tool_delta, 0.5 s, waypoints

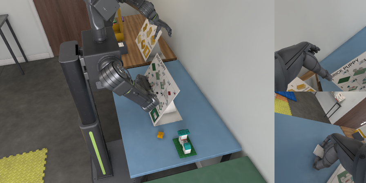R -101 1022 1126, 0 100 0, -76 0 65, 24, tips 13 14 90, 13 64 91, 6 37 62, -9 34 55, -18 33 49. L 124 589 1170, 0 100 0, -97 0 -23, 81, tips 13 10 103, 18 -89 104, 3 -90 105, -11 -90 102, -24 -88 86. Base. Camera 1020, -4 66 75, 100 6 0

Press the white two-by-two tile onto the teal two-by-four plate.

R501500501500500500492t500504500i501492501m500500500r500500500l500500500 L500500500 B500500500
